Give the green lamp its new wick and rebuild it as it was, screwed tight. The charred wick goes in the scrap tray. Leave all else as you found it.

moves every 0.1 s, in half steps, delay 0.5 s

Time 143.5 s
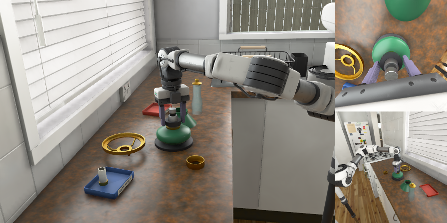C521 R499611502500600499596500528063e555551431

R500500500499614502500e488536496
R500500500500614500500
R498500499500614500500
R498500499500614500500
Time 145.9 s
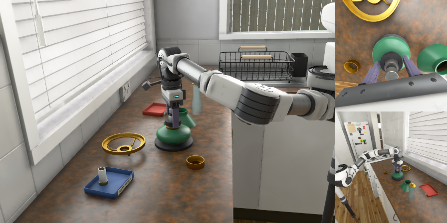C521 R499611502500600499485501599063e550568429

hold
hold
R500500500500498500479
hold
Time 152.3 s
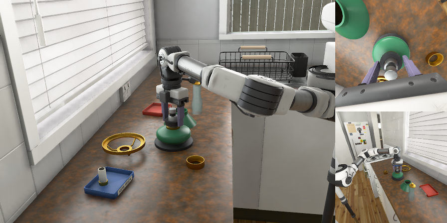C521 R499611502500600499562500421063e552563429

R500500500499612502500
R502500501500612500500e504494497
R500500500500612500500
R500498500500612500500
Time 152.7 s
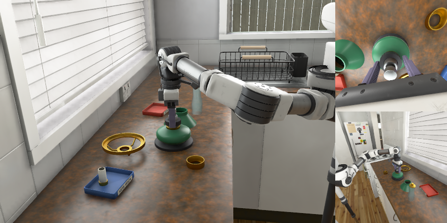C521 R499611502500600500485500401063e550568429

R500500500500612500500e498510499
R500502500500612500500e505486498
R500500500500612500500
R500500500500612500500
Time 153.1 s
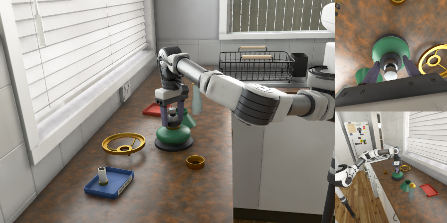C521 R499611502500600499419500442063e550568429

R500500500500612500500e500502500
R500500500500612500500e505486498
R500498500500612500500
R500500500500612500500
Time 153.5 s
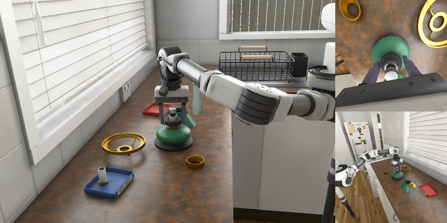C521 R499611502500600499402500519063e551567429

R500502500500612500500e500500500
R500500500500608500500e505486498
R500498500500588500500
R500500500500564500500
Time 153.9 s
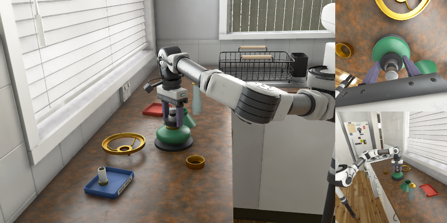C521 R499611502500600499446500584063e551567429

R500502500500536500500
hold
hold
R500500500500498500479
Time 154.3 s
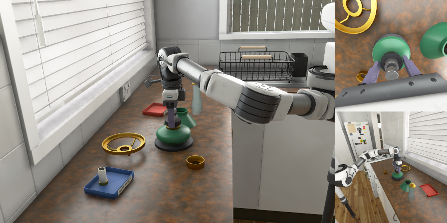C521 R499611502500600500523500597063e551567429

hold
hold
hold
R498500499
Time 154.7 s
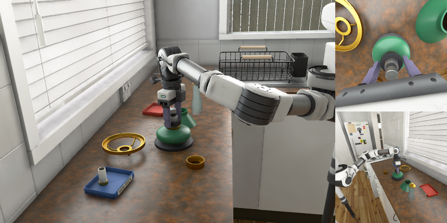C521 R499611502501600500551500586063e550568429

hold
hold
hold
R498500499499478502500
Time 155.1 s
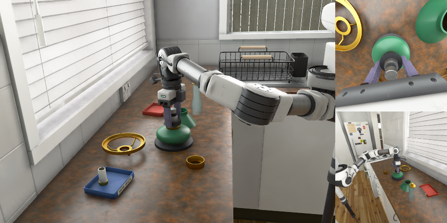C521 R499611502501600500551500586054e550568429

R498500499499452502500
R498500499500422500500
R498500499500402500500
R498500499500390500500
R498500499500388500500
R498500499500386500500
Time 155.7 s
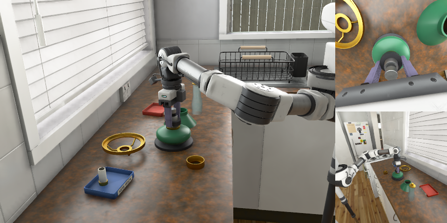C521 R499611502500600500542500591054e550568429

R498500499498386499500
R498500499498386499500
R498500499500388500500
R499500497501388498500e502496501
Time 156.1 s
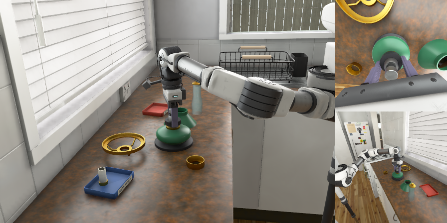C521 R499611502500600500474500596054e552564429

R499500497501386498500
R501500498501386498500e498504499
R501500498501388498500e496508498
R501500498501388498500
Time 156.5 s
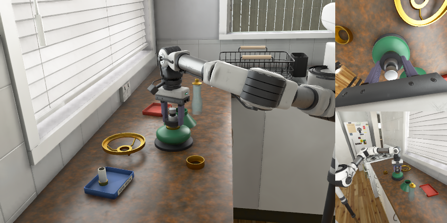C521 R499611502500600500412500547054e553558429

R501500498501388498500e498506499
R501500498501386498500
R501500498501386498500e503496499
R501498498501388498500e499508497
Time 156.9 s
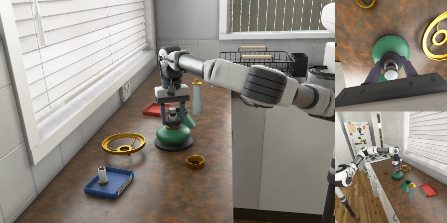C521 R499611502500600499405499469054e554557430

R503498499503388499500
R503496499503388499500e499504497
R502496501503388499500e499504497
R502496501502388501500e503496499
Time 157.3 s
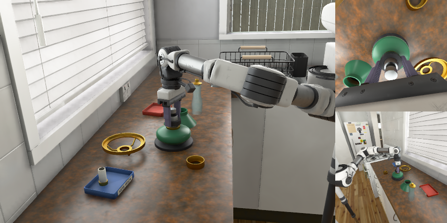C521 R499611502500600499457499410054e554557430

R502494501502388501500e501502498
R502494501502390501500e501502498
R501494503502390501500
R499494502502388501500e504490502
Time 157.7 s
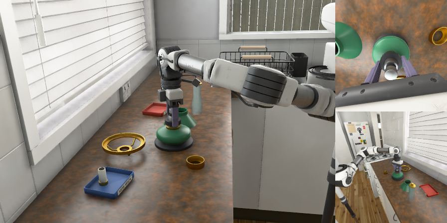C521 R499611501500600499536499407054e554557430

R499496502500392500500e498502499
R500502500500410500500
R500500500500436500500
R501500498500464500500
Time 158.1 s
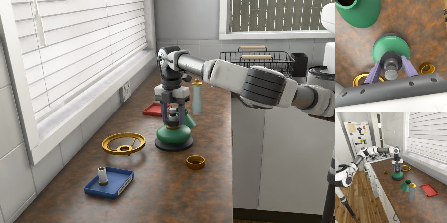C521 R499611501500600499592499461054e554557430

R500500500
hold
hold
hold
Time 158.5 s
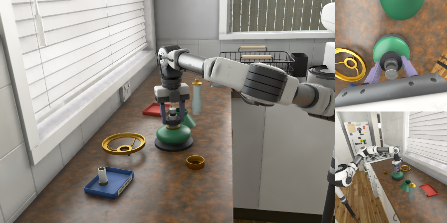C521 R499610502500600499596500529054e554555430

hold
R500502500
R500504500500500500510
R500504500
R500502500
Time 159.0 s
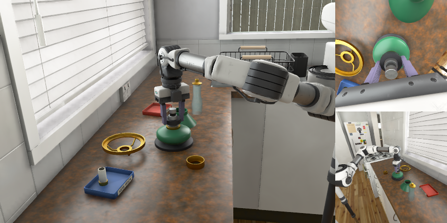C521 R499610502500600500592500539054e555554430

hold
hold
hold
R500492500
R500486500
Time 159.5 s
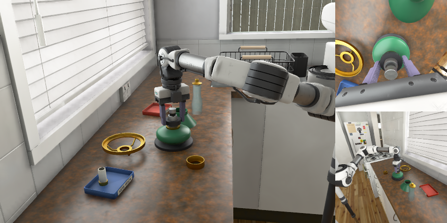C521 R499611502500600500592500539064e555554430

R499482502
R499484502
hold
R498496499
R498500499500500500460
R500500500500500500460
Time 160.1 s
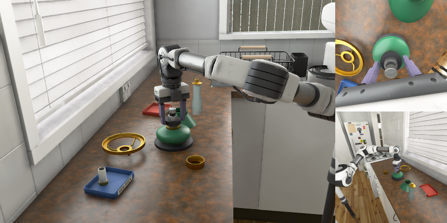C521 R499609502500600500592500539064e555554430

R500500500500500500460
R500500500
R500500500500500500460
R500500500500500500474
